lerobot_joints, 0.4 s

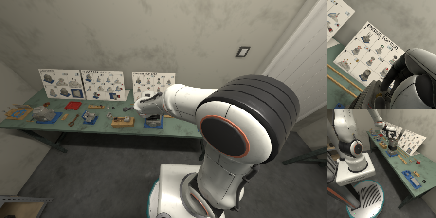R joints -42 7 128 -103 35 109, 559 304 1038, 30 1 -95, 95 8 30, 4, tips 25 48 155, 25 85 157, 9 62 105, -14 57 94, -31 56 84. Torso joints 571. Base. Head 3 49. Camera 18 162 1634, 65 3 -76, 5 -100 0
{"j1.pos": -42.0, "j2.pos": 6.6, "j3.pos": 127.9, "j4.pos": -102.7, "j5.pos": 34.7, "j6.pos": 109.2, "grip.pos": 3, "thumb_x.pos": 24.8, "thumb_y.pos": 48.2, "thumb_z.pos": 154.7, "index_x.pos": 25.2, "index_y.pos": 85.5, "index_z.pos": 157.0, "middle_x.pos": 8.9, "middle_y.pos": 61.7, "middle_z.pos": 105.1, "ring_x.pos": -13.8, "ring_y.pos": 56.7, "ring_z.pos": 93.8, "little_x.pos": -30.5, "little_y.pos": 55.6, "little_z.pos": 84.3, "t1.pos": 570.9, "forward.pos": 0.0, "left.pos": 0.0, "turn_left.pos": 0.0, "pan.pos": 3.0, "tilt.pos": 49.4}

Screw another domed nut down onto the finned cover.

{"j1.pos": -42.0, "j2.pos": 7.0, "j3.pos": 127.9, "j4.pos": -103.4, "j5.pos": 34.8, "j6.pos": 110.3, "grip.pos": 0, "thumb_x.pos": 24.8, "thumb_y.pos": 53.2, "thumb_z.pos": 154.7, "index_x.pos": 26.4, "index_y.pos": 79.0, "index_z.pos": 157.0, "middle_x.pos": 8.7, "middle_y.pos": 62.0, "middle_z.pos": 105.5, "ring_x.pos": -13.8, "ring_y.pos": 56.6, "ring_z.pos": 93.9, "little_x.pos": -29.4, "little_y.pos": 54.9, "little_z.pos": 83.5, "t1.pos": 570.9, "forward.pos": -0.1, "left.pos": -0.1, "turn_left.pos": 0.0, "pan.pos": 3.0, "tilt.pos": 49.4}
